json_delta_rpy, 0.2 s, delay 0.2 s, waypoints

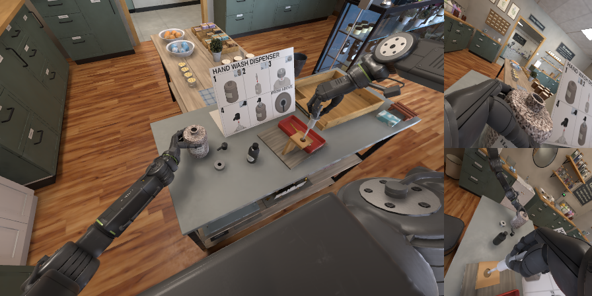R 353 -472 1117, 0 -1 -100, 50 87 0, 6, tips 13 31 104, 20 48 105, 5 50 105, -8 35 48, -18 34 44. L 561 -108 958, 20 -94 -26, -98 -21 0, 81, tips 13 14 101, 18 -89 104, 4 -87 105, -10 -85 103, -23 -83 88. Base. Head -25 54. Camera 119 -33 1481, 53 -25 -81, -42 -91 0

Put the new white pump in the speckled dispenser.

{"right": {"position": {"x": 20.2, "y": 34.2, "z": 30.0}, "rotation": {"roll": 0.3, "pitch": -0.1, "yaw": 0.1}, "grip": 0.00, "thumb": {"thumb_x": 1.2, "thumb_y": 15.4, "thumb_z": -5.5}, "index": {"index_x": -1.6, "index_y": -7.2, "index_z": -2.8}, "middle": {"middle_x": -0.2, "middle_y": -7.2, "middle_z": -3.1}, "ring": {"ring_x": -0.3, "ring_y": -0.3, "ring_z": 0.4}, "little": {"little_x": 0.5, "little_y": -0.1, "little_z": 0.2}}, "left": {"position": {"x": -0.3, "y": -0.6, "z": -0.4}, "rotation": {"roll": 0.8, "pitch": 0.0, "yaw": -0.2}, "grip": 0.91, "thumb": {"thumb_x": -1.6, "thumb_y": -10.2, "thumb_z": 2.0}, "index": {"index_x": -1.0, "index_y": 10.1, "index_z": 3.0}, "middle": {"middle_x": 0.4, "middle_y": 2.0, "middle_z": 0.2}, "ring": {"ring_x": -0.6, "ring_y": 2.9, "ring_z": 1.0}, "little": {"little_x": -0.3, "little_y": -1.6, "little_z": -0.9}}, "base": {"forward": 0.3, "left": 0.0, "turn_left": 0.0}}
